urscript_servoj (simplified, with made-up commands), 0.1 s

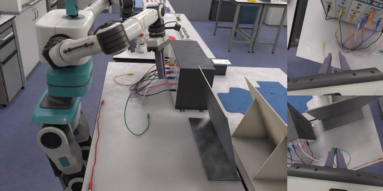R joints 121 38 -99 104 -77 95 -90, 462 -182 1111, 18 -11 -98, -44 -90 1, 11. L joints 125 61 -100 134 109 -95 96, 331 240 1072, 12 6 -99, 42 -91 0, 30. Torso joints 383. Base. Camera 323 -1235 1593, 6 87 -48, 100 -3 5
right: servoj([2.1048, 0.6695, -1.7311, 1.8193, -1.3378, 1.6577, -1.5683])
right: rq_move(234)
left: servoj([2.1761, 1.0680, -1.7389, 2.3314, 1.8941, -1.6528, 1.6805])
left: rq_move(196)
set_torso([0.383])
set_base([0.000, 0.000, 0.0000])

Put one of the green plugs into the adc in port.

right: servoj([2.0598, 0.5089, -1.7133, 1.7444, -1.3436, 1.6045, -1.5833])
right: rq_move(255)
left: servoj([2.1749, 1.0702, -1.7395, 2.3320, 1.8930, -1.6512, 1.6789])
set_base([0.000, 0.000, 0.0002])
